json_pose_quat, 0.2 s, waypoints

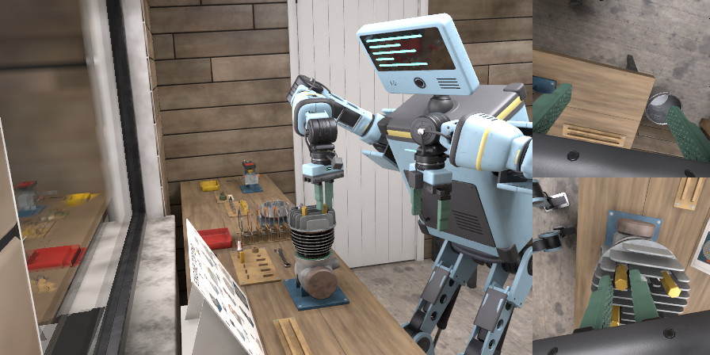R 462 -101 279, 0 0 -100, 100 4 0, 21. L 389 205 302, 0 -1 -100, 34 94 -1, 110. Base. Camera 1253 959 672, -49 -84 -23, -86 51 -6
{"right": {"position": [0.462, -0.101, 0.279], "rotation": [0.002, -0.691, -0.723, -0.001], "gripper": 0.021}, "left": {"position": [0.389, 0.205, 0.302], "rotation": [0.001, -0.171, -0.985, 0.006], "gripper": 0.110}, "base": [0.000, 0.000, 0.000]}

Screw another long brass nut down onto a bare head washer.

{"right": {"rotation": [0.002, -0.518, -0.855, -0.001]}}
